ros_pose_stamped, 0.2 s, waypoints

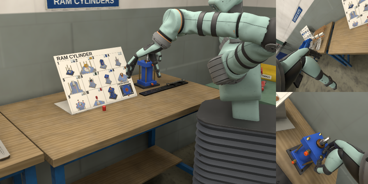R 534 -377 156, 0 0 -100, 94 -34 0, 12, tips 14 22 91, 14 58 92, 5 36 62. L 328 436 309, 0 0 -100, -94 -35 0, 81, tips 13 10 103, 18 -89 104, 3 -90 105. Base. Camera 25 1327 576, 32 -89 -33, -94 -35 1
right_pose: {position: {x: 0.5338, y: -0.3767, z: 0.1562}, orientation: {x: -0.817, y: -0.576, z: 0.001, w: 0.000}}
right_gripper: {position: 0.0124}
right_thumb: {thumb_x: 0.0145, thumb_y: 0.0222, thumb_z: 0.0908}
right_index: {index_x: 0.0141, index_y: 0.0581, index_z: 0.0917}
right_middle: {middle_x: 0.0053, middle_y: 0.0362, middle_z: 0.0620}
left_pose: {position: {x: 0.3281, y: 0.4356, z: 0.3086}, orientation: {x: -0.821, y: 0.571, z: 0.000, w: 0.001}}
left_gripper: {position: 0.0806}
left_thumb: {thumb_x: 0.0127, thumb_y: 0.0103, thumb_z: 0.1033}
left_index: {index_x: 0.0178, index_y: -0.0890, index_z: 0.1043}
left_middle: {middle_x: 0.0034, middle_y: -0.0895, middle_z: 0.1052}
base: {forward: 0.0000, left: 0.0000, turn_left: 0.000}

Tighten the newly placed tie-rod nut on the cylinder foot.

right_pose: {position: {x: 0.5343, y: -0.3774, z: 0.1554}, orientation: {x: -0.816, y: -0.578, z: 0.000, w: 0.000}}
right_gripper: {position: 0.0118}
right_thumb: {thumb_x: 0.0144, thumb_y: 0.0223, thumb_z: 0.0909}
right_index: {index_x: 0.0140, index_y: 0.0565, index_z: 0.0925}
right_middle: {middle_x: 0.0053, middle_y: 0.0362, middle_z: 0.0621}
left_pose: {position: {x: 0.3281, y: 0.4361, z: 0.3085}, orientation: {x: -0.821, y: 0.571, z: 0.000, w: 0.001}}
base: {forward: 0.0002, left: -0.0001, turn_left: 0.000}
